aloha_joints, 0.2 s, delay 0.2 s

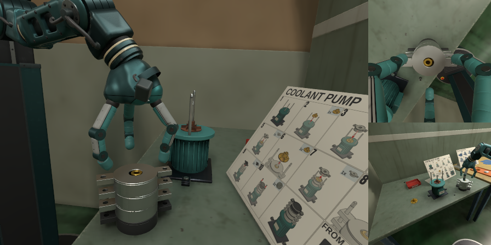R joints -13 13 83 18 -59 152, 502 124 143, 0 0 -100, -81 -59 0, 89, tips 0 -54 152, 46 26 152, -46 26 152. Torso joints 834. Base. Camera 811 -70 287, -67 70 -23, 71 70 5
[-0.221, 0.224, 1.442, 0.308, -1.029, 2.656, 0.61, 0.000, -0.054, 0.152, 0.046, 0.026, 0.152, -0.046, 0.026, 0.152, 0.834, 0.000, 0.000, 0.000]

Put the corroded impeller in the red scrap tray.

[-0.255, 0.239, 1.510, 0.315, -1.119, 2.651, 0.49, 0.000, -0.043, 0.152, 0.037, 0.021, 0.152, -0.036, 0.021, 0.152, 0.834, 0.000, 0.000, 0.000]
